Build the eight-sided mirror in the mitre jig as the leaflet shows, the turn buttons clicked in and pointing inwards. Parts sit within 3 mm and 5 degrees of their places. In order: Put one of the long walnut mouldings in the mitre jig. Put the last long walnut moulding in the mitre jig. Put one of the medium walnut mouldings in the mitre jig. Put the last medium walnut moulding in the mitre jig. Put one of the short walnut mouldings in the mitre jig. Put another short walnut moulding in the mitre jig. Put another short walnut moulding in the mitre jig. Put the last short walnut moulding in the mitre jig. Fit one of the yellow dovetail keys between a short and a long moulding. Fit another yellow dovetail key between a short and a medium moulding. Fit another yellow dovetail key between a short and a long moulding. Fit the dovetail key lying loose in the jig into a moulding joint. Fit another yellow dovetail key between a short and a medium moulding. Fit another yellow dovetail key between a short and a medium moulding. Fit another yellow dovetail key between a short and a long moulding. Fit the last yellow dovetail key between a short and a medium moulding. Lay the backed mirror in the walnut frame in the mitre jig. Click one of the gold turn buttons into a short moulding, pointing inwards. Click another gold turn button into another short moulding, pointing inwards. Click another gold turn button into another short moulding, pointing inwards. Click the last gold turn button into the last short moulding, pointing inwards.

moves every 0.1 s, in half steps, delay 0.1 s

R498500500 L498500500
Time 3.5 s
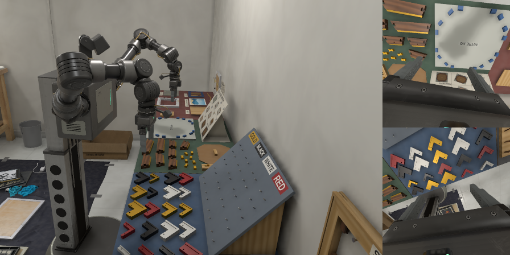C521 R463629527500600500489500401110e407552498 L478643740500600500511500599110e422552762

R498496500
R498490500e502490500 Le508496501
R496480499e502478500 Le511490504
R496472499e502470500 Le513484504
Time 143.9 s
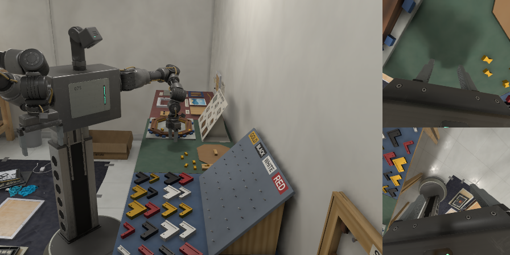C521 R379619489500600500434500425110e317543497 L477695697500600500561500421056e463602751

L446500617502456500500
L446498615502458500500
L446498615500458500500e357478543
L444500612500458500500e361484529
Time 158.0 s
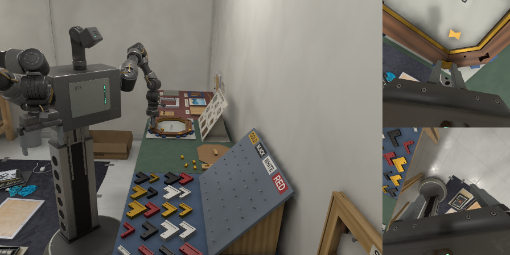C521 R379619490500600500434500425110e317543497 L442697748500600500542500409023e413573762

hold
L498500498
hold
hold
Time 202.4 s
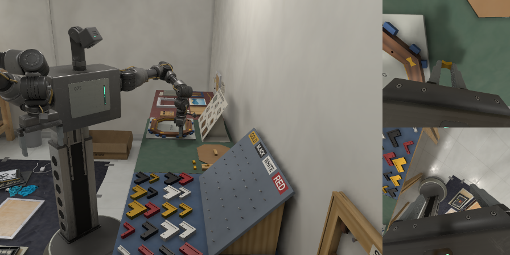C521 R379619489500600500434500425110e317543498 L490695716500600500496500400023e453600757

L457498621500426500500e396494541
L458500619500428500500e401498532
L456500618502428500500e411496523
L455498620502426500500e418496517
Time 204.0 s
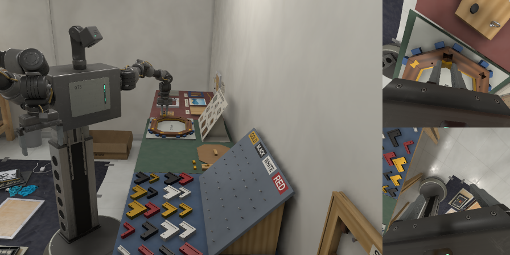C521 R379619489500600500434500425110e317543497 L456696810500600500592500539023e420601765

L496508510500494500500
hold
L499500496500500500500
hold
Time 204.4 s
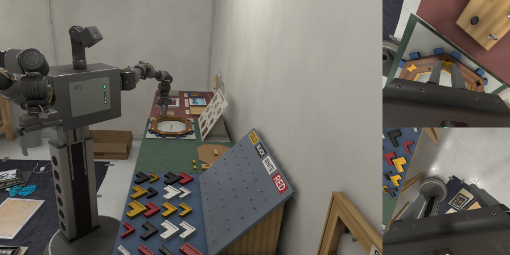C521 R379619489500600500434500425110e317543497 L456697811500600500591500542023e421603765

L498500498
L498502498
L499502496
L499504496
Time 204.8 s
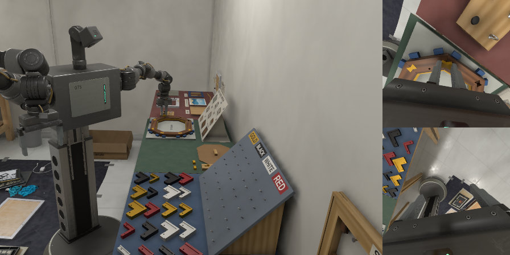C521 R379619489500600500434500425110e317543497 L456697811500600500591500542023e421603765

L498504498
L498506498
L498506498
L498506498
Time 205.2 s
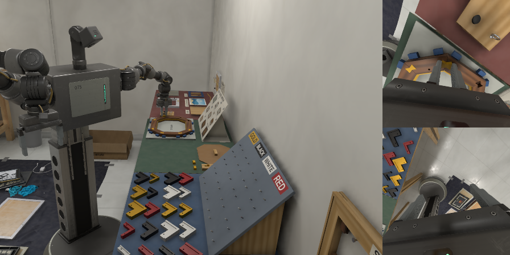C521 R379619489500600500434500425110e317543497 L456699811500600500591500542023e422604765

L498504498
L496506497
L496506497
L496504497
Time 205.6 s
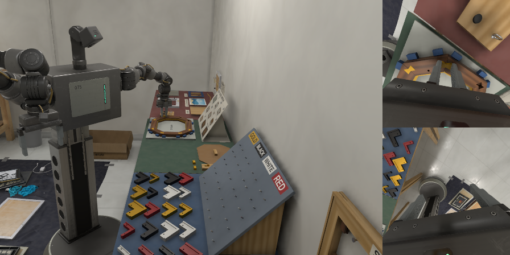C521 R379619489500600500434500425110e317543497 L456700811500600500591500542023e422605765

hold
L498500498
hold
L498498498500500500510
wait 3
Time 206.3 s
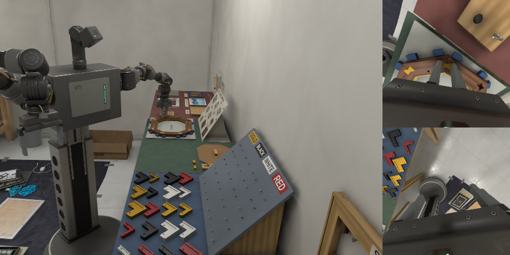C521 R379619489500600500434500425110e317543497 L456700811500600500591500542023e422605765

hold
hold
hold
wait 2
L498492498
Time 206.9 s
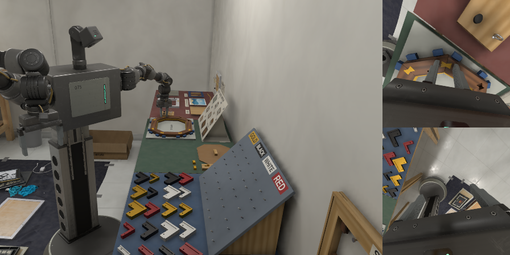C521 R379619489500600500434500425110e317543497 L456700811500600500591500542033e422605765

L499484494
L504476476500506500500
L510474453500514500500
L522480419500524500500
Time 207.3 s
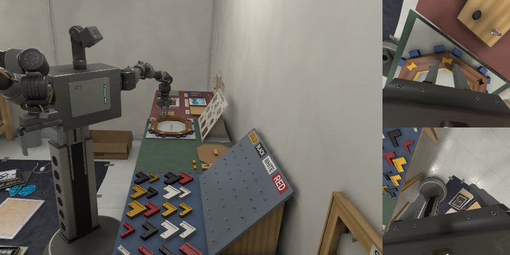C521 R379619489500600500434500425110e317543497 L458696804500600500594500535033e418601765

L530488394500530500500
L536494380500534500500e486482502
L537498374500538500500e502482500
L536500372498538500500e512494500
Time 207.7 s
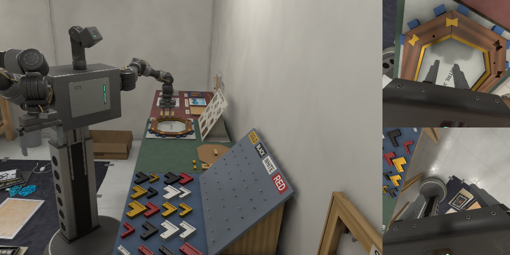C521 R379619489500600500434500425110e317543497 L465695783500600501599500514033e413597766

L537500374498536500500
L538500373498538500500
L537500374498538500500
L537500374498538500500e562512494
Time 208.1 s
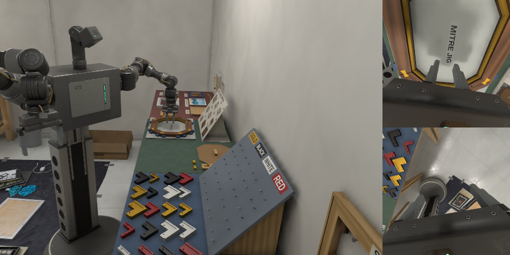C521 R379619489500600500434500425110e317543497 L473695757500600501599500487033e420597765

L538500373498536500500e574516492
L537500374500536500500e589512487
L537500374500538500500e599510478
L537498376500538500500e613498468
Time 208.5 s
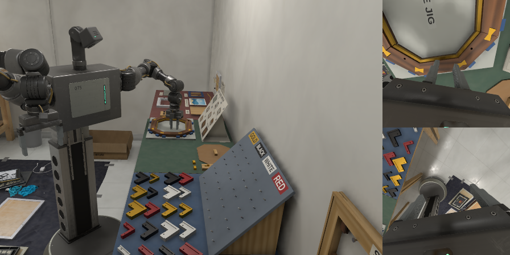C521 R379619489500600500434500425110e317543497 L482695730500600501592500460033e438599762

L537498376498536500500e621492458
L536500374498536502500e624500448
L536500374500536500500e621512435
L536498374500538500500e616516424
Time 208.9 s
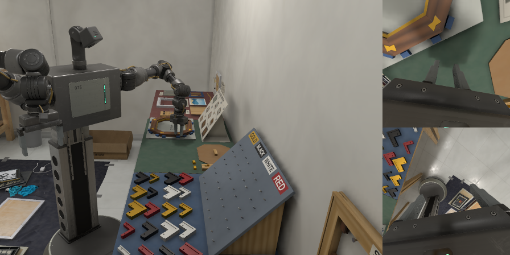C521 R379620489500600500434500425110e317543497 L490695704500600500578500437033e464599751

L535498376500538500500
L535500378498536500500
L537502378498536500500
L536500380498536500500e590508389
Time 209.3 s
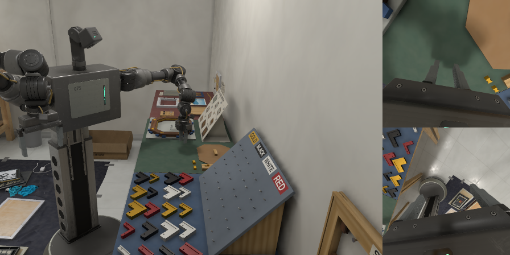C521 R379619489500600500434500425110e317543498 L498695677500600500558500418033e486602732

L536498380500536500500e581500382
L537498376500538500500
L535498376500536500500
L536500374498536498500
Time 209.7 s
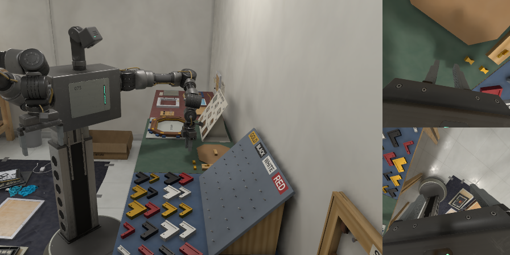C521 R379619489500600500434500425110e317543498 L507695652500600500534501406033e501603707

L534502382498536498500
L530510396500532500500e527502391
L524518417500524500500e518504406
L515524448498516498500
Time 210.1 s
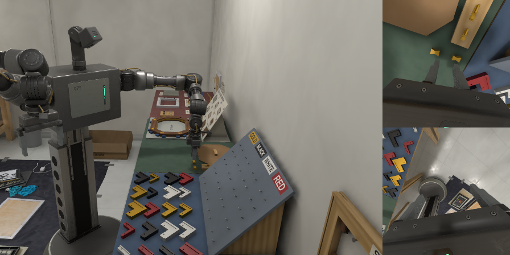C521 R379619489500600500434500425110e317543498 L514697629500600501512501401033e507603684

L506524477498508498500
L501514496
hold
L498500502
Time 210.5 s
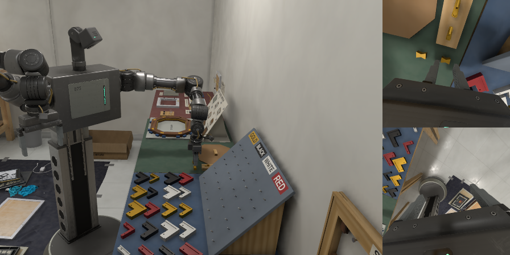C521 R379619489500600500434500425110e317543498 L515700626500600500508500400033e508605681

hold
hold
hold
L500514502
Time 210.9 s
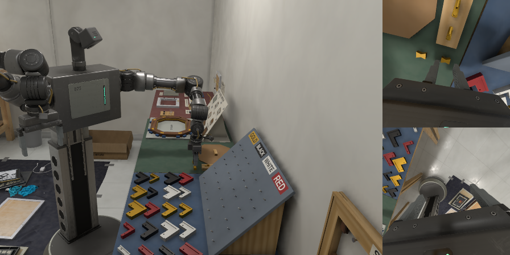C521 R379619489500600500434500425110e317543498 L515700626500600500508500400033e508605681

L499526504
L499530504
L500526502
L498516502
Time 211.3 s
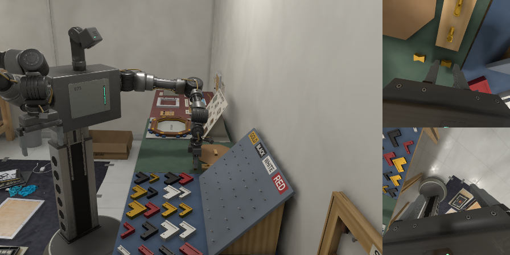C521 R379619489500600500434500425110e317543498 L515706626500600500508500400033e508608680

L498506502
L498500502
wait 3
L498500500500500500487
hold
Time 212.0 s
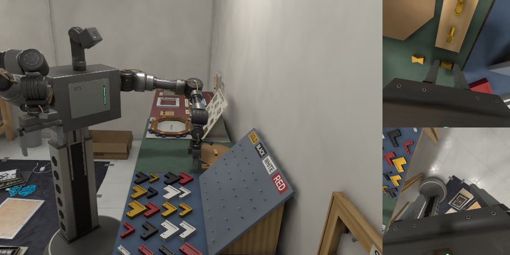C521 R379619489500600500434500425110e317543498 L515707626500600500508500400033e508609680

hold
hold
hold
hold
L498494502500500500496
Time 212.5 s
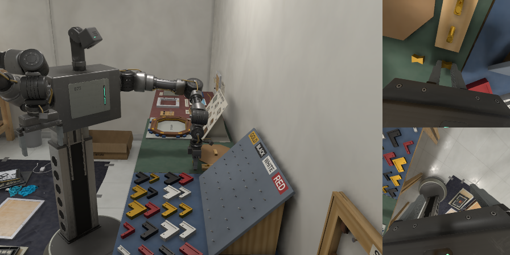C521 R379619489500600500434500425110e317543498 L515707626500600500508500400023e508609680

L498488502
L499474506
L498456514
L497448540500498500500
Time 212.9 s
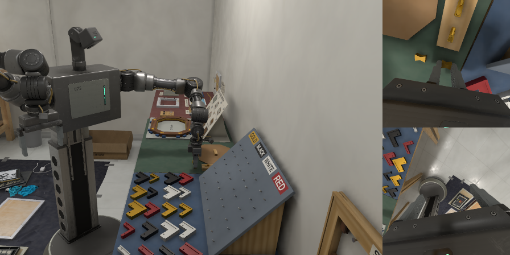C521 R379619489500600500434500425110e317543498 L515701628500600500508500400023e508606683

L494454582500496500500
L490470616500494500500
L490486632500492500500
L491496636500492502500
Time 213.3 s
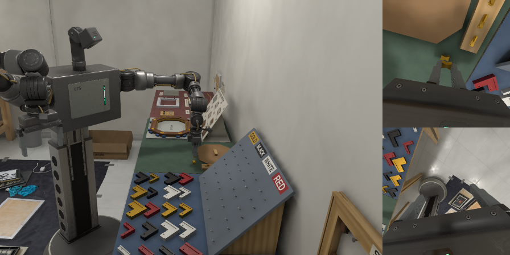C521 R379619489500600500434500425110e317543498 L513695649501600500513499401023e502603705

L491500634500492502500
L490500632502492500500
L490500632502492500500
L489500634500492500500
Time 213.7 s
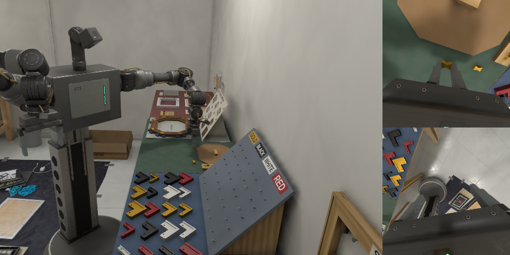C521 R379619489500600500434500425110e317543498 L512695677500600500518500402023e489602729

L491500636500492500500
L491500636500492498500
L492500632500492498500
Re505500497 L491498634502492500500e423500558
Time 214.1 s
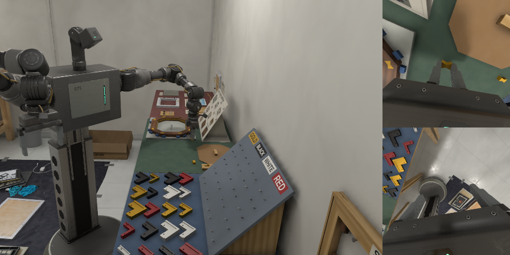C521 R379619489500600500434500425110e317543498 L510695706500600499524499403023e471601746

L489498634502492500500
L489500634500492500500
L489500634500492498500
L491500634502492498500
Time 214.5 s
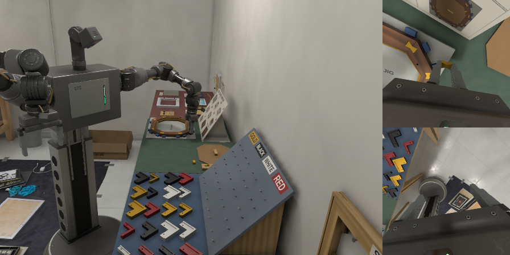C521 R379619489500600500434500425110e317543497 L508695734500600499530499404023e456600755

L491500634502492498500e466496519
L492498632500492500500e478500510
L492498632500492500500
L490498632502492500500
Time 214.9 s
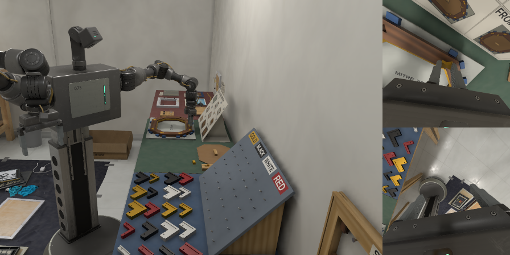C521 R379619490500600500434500425110e317543497 L506695763500600499535499406023e451599758

L490498630502492498500
L491500622502492498500
L492502606502492500500
L495504580
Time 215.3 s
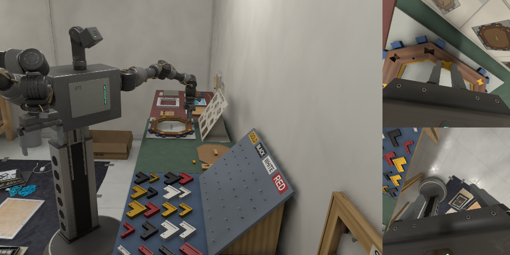C521 R379619489500600500433500425110e317543497 L504695792500600499541499409023e458600754

L498508550502498498500
L500510524
hold
hold
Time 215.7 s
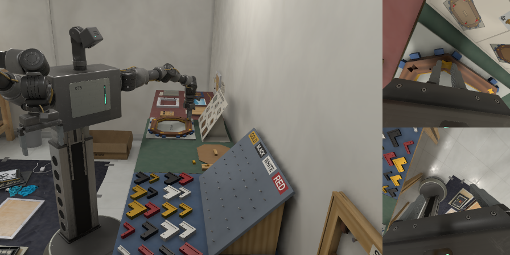C521 R379619490500600500434500425110e317543497 L505697797500600500542500409023e463603751

hold
hold
hold
hold
L495496493
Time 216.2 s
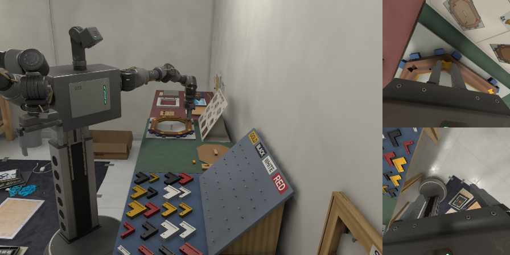C521 R379619489500600500434500425110e317543497 L505697797500600500542500409023e463603751

hold
hold
hold
hold
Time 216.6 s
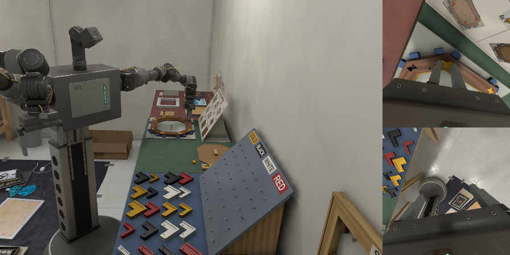C521 R379619489500600500434500425110e317543497 L504697796500600500542500409023e463602752

hold
L495500495
L495502495
L494504497
L496504497
L496504497
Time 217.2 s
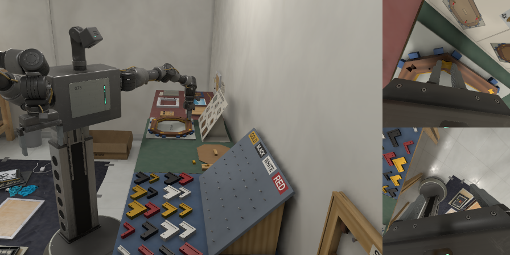C521 R379619489500600500434500425110e317543497 L504698796500600500542500409023e463603752

L497504495
L497504495
L496504497
L496504497
